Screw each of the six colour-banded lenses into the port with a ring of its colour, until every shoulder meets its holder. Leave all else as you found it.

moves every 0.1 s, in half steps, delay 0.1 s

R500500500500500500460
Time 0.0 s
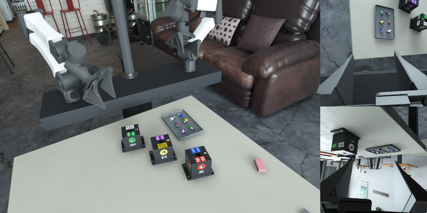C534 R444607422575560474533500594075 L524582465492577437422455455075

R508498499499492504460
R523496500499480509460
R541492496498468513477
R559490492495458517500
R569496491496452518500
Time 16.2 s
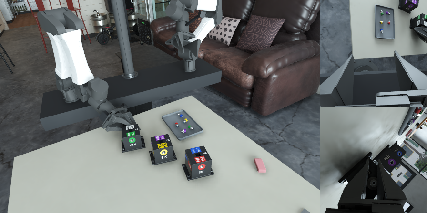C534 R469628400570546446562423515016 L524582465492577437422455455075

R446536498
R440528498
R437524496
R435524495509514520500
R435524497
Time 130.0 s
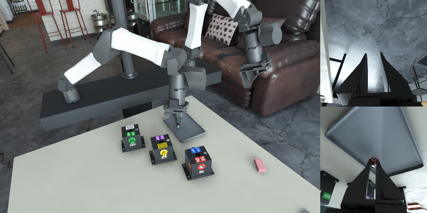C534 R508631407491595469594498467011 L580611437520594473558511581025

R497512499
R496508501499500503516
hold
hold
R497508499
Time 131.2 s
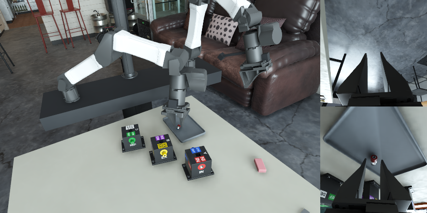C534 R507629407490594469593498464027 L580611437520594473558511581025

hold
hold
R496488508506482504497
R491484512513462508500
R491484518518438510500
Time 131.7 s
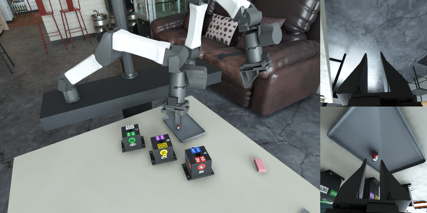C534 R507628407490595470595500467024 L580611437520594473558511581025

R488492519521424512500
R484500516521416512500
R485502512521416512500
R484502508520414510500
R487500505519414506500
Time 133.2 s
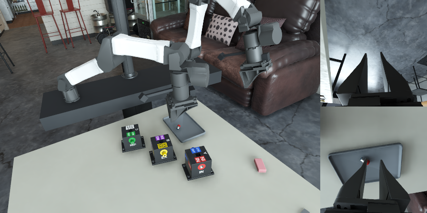C534 R502624409509599511473491596024 L580611437520594473558511581025

R521496499507416478500
R523496500506418475500
R523498505507428477500
R521500505505442479500
R516502503503462484500
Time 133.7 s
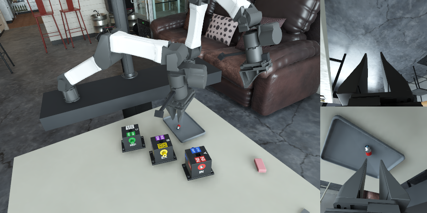C534 R507625409513596526416497553024 L580611437520594473558511581025

R510506503501478491500
R504504501501490496500
hold
hold
hold
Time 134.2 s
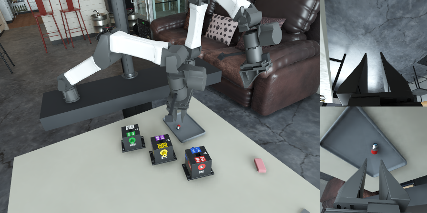C534 R509626410514594530407503536024 L580611437520594473558511581025

R501510497501502497500
R500520494502506499500
R497528497
R500526500
R498526501
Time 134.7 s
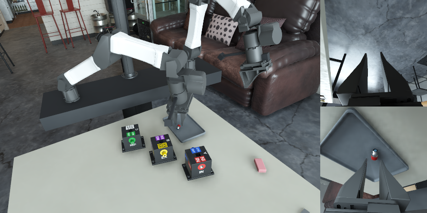C534 R509630409515594530408503538024 L580611437520594473558511581025

R499516496
R500508500
hold
hold
R501508502501502502500
R501506502
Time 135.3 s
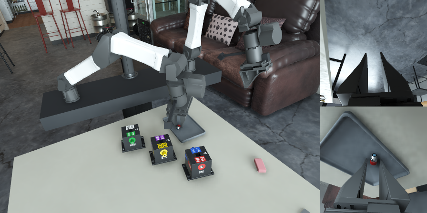C534 R509632409515594530408503538024 L580611437520594473558511581025

hold
R501506497500500500500
hold
hold
R500506500501500502476
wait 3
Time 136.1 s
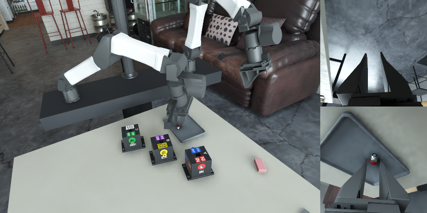C534 R509632410514594530408502539024 L580611437520594473558511581025

hold
hold
hold
hold
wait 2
R504482486502514499500
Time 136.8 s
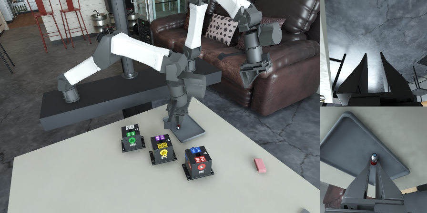C534 R509632409515594530408502539011 L580611437520594473558511581025

R509462471505530496500
R515456457508552493500
R517466445512568492500
R515476440518576492500
R516480437521576488500
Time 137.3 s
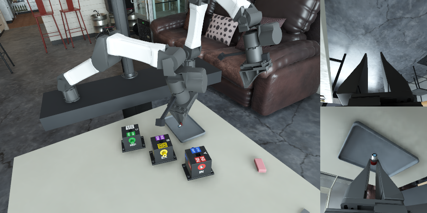C534 R512624400531591527430503571011 L580611437520594473558511581025

R517478439523576488500
R519478438527574486500
R521476438528572484500
R520474436532572482500
R522474435534570482500
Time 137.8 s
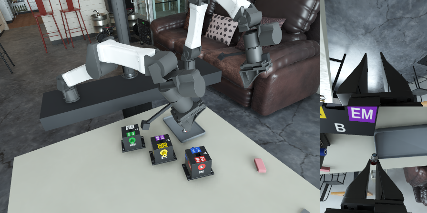C534 R516618385556581517486489598011 L580611437520594473558511581025

R523474433537568479500
R519474434539562478500
R519472432540560475500
R514476430545560476500
R509480429546556475500
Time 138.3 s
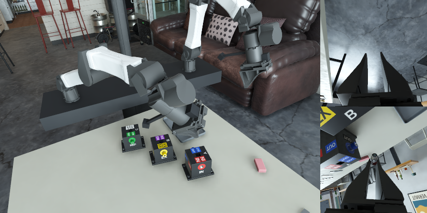C534 R521611370574567505531459586011 L580611437520594473558511581025

R504482427548552473500
R503478423549550470500
R499478424551548470500
R496490427551544471500
R493524439545534478500
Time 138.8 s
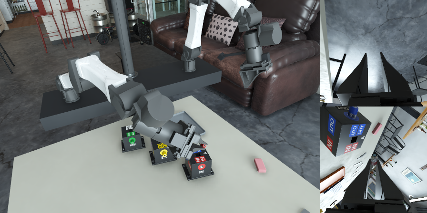C534 R522604351587548491547423542011 L580611437520594473558511581025

R490564455535524486500
R493584479521512495500
R499578498
R501556504503500501500
R499540504
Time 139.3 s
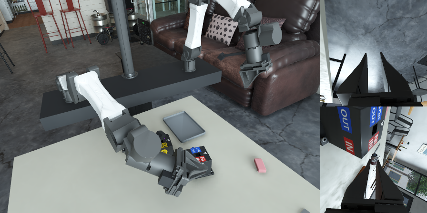C534 R521616342590542486543411513011 L580611437520594473558511581025

hold
R499516504
hold
hold
hold
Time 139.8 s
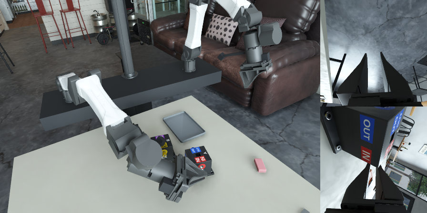C534 R521621342590542486544411512011 L580611437520594473558511581025

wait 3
R506498506501500497500
R508490512501500496500
R505492513
R502490512
R503486509
R504486511497498499500
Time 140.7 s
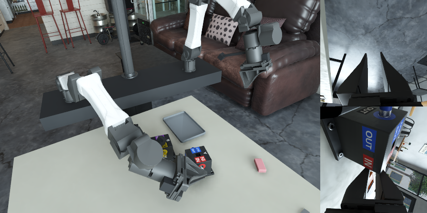C534 R521622345590541487543410511011 L580611437520594473558511581025

hold
R505488509
hold
hold
R503490501
R501488496
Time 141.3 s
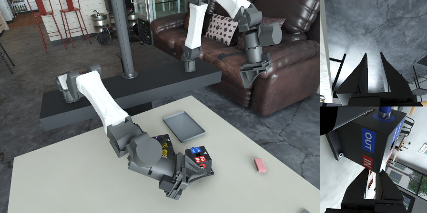C534 R521622345590541486543410511011 L580611437520594473558511581025

R506482500
R508484504
R506486506
R503488508
hold
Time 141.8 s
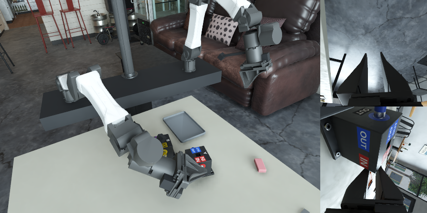C534 R521621345590542487543411511011 L580611437520594473558511581025

R505490507
R505490507
hold
R505490509501498497500
R506496517506496500500
R509502525507492502500
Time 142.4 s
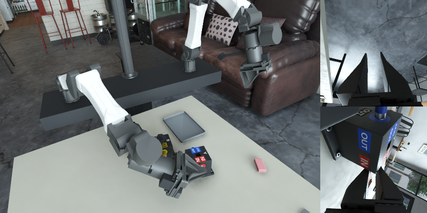C534 R521621346590541487543410512011 L580611437520594473558511581025

R511504526506492506500
R510502524505492513500
R509502525503494516500
R509504526503494516500
R509504526505492513500
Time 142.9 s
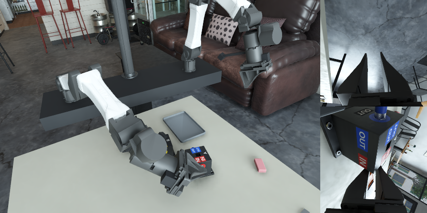C534 R522621346586549485551415513011 L580611437520594473558511581025

R509504526505492513500
R508506529503494516500
R503514533506494517500
R500522536509492514500
R497528535513492512500
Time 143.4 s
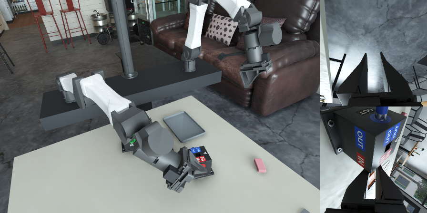C534 R523617344582554481557420519011 L580611437520594473558511581025

R489528512508500510500
R483526487501506508500
R488506483496506506500
R490502484
hold
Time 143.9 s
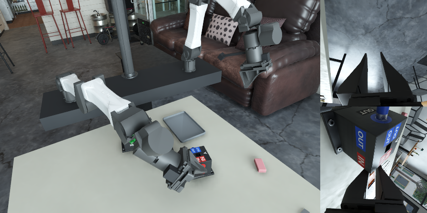C534 R522621343581556481559421517011 L580611437520594473558511581025

hold
R502474493494502500500
R502484506498498501510
R495494504
R495494504501500504500
hold
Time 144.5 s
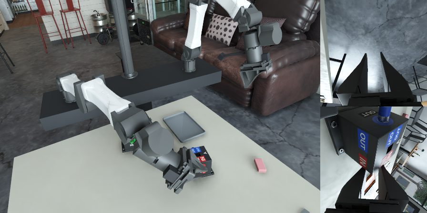C534 R522620344581556482558421517021 L580611437520594473558511581025

R498506505503498501500
R498500507506496494500
R500494511512492485500
hold
R500492506504496494500
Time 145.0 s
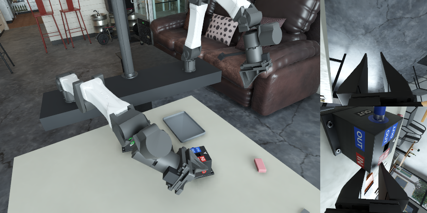C534 R521621345584553487554417514021 L580611437520594473558511581025

hold
hold
hold
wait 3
R497498503503502501495
R493508505503504503500
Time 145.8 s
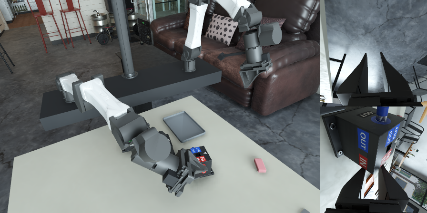C534 R521621345584552488554417514021 L580611437520594473558511581025

R494524508506502506500
R500538511508500510500
R499552515510500511500
R493576523513500514500
R493596530
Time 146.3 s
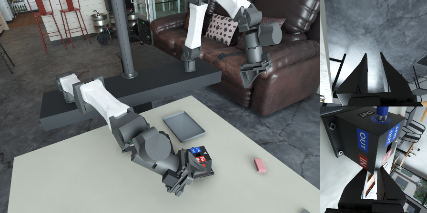C534 R522620345584552486553417514016 L580611437520594473558511581025

R498600530516500516500
R507558525509498507500
R519500523501494497500
R531464534499488490500
R537436546499482485500
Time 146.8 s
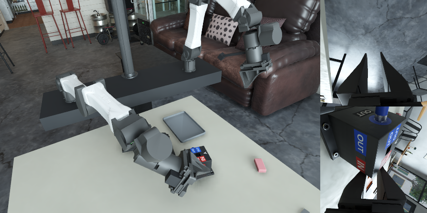C534 R525621345586549486551415516016 L580611437520594473558511581025

R534430549501482485500
R530430549502482487500
R526430550504482488500
R523430549504482488500
R521430548
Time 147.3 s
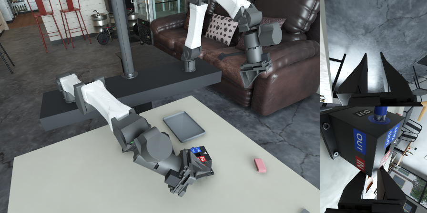C534 R524621345586550487551416515016 L580611437520594473558511581025

R521426548502482487500
hold
R531412540
hold
hold
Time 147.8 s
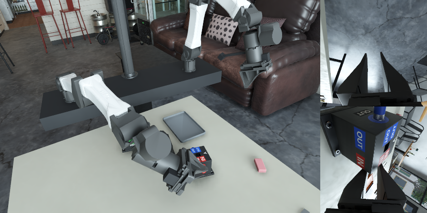C534 R522621346585552487553417515016 L580611437520594473558511581025

R507466521502492493500
R486510507506500504500
R481552517513500514500
R477580531521500522500
R475592532523500524500
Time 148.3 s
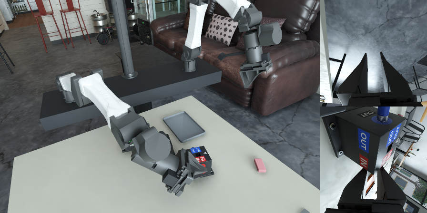C534 R521622346584553486555417515016 L580611437520594473558511581025

R478596533
R482602534
R485610535522500522500
R487616536522500520500
R490616537521500518500
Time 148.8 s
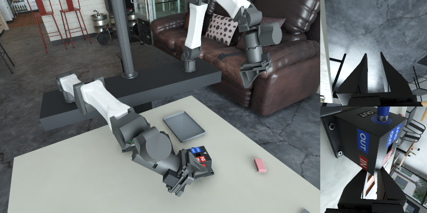C534 R523620344585551485553416516016 L580611437520594473558511581025

R504572528512498511500
R521508518501496497500
R534472531499488490500
R542448547499480484500
R542432547498480482500
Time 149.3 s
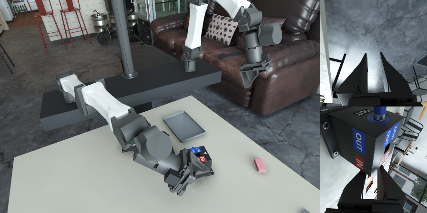C534 R524622345585551486553416514016 L580611437520594473558511581025

R539422546499480479500
R537414544499480479500
R532404544499480479500
R530404543
R521424543500482483500
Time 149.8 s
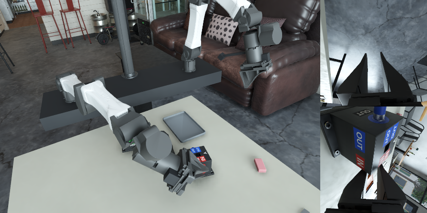C534 R523621345584552487554417514016 L580611437520594473558511581025

R502466525502490493500
R484514510506498504500
R479550518513500512500
R478574533517500519500
R475576532520502521500
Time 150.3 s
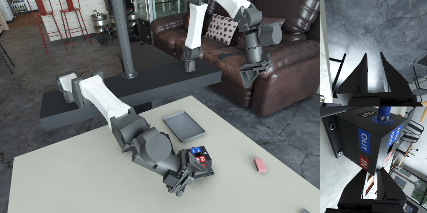C534 R521625346583554488555418513016 L580611437520594473558511581025

R478574529
R481584530
R482598534
R487608534521500522500
R490606533517500519500
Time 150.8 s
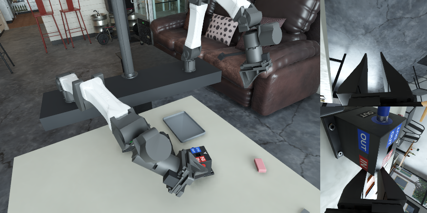C534 R523621345585551486553416515016 L580611437520594473558511581025

R503560527512500509500
R515506520504496499500
R531454527499490490500
R538434542497482486500
R534440548502482487500
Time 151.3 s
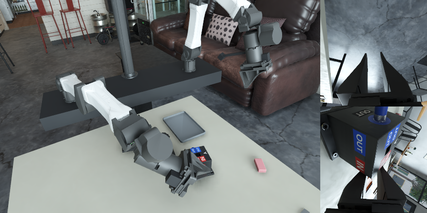C534 R525620345587548486550415517016 L580611437520594473558511581025

R526440550505482490500
R523432549504482488500
R520430550505482490500
R519426548
R518424540502484487500
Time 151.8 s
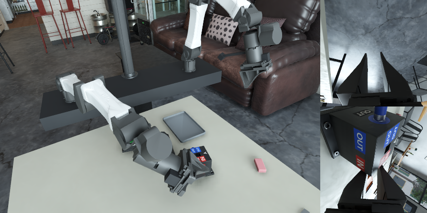C534 R523622346585552488553417515016 L580611437520594473558511581025

R505452521501492491500
R491490505502500499500
R488528513507500508500
R488552525513500514500
R486558526514500516500
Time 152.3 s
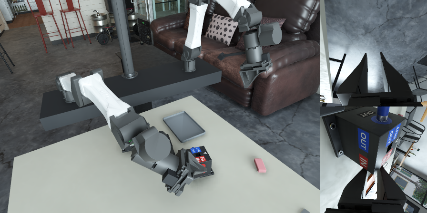C534 R521625347583555488556418512016 L580611437520594473558511581025

R485572529517500519500
R487586530
R488600534522500520500
R491610535520500521500
R493610534517500519500
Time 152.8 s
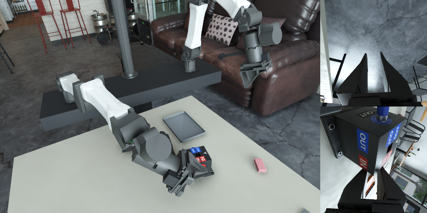C534 R523620344585550485552416515016 L580611437520594473558511581025

R508566529510498509500
R521516524504496501500
R530482536502490493500
R536460549502482489500
R536438549501480485500
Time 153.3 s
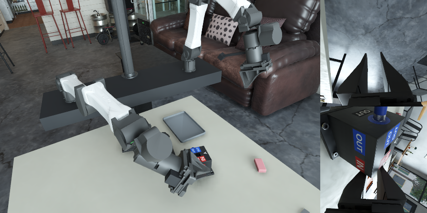C534 R525621345586549486551415516016 L580611437520594473558511581025

R532430548501480485500
R530422549501480485500
R527414548501480485500
R522426550
R515440548505484490500
